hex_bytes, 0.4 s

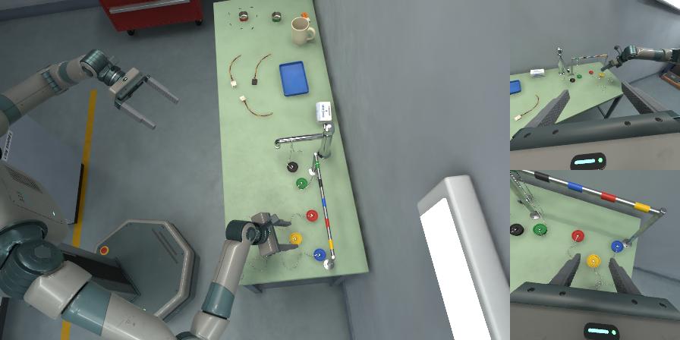R 1 1205 264, 55 83 14, 25 0 -97, 70. L -398 952 625, 77 43 -48, -37 -31 -88, 128. Camera 1299, -9 92 39, 99 10 0

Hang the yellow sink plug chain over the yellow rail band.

75A803A0C80080080073D8008007FF800800800000
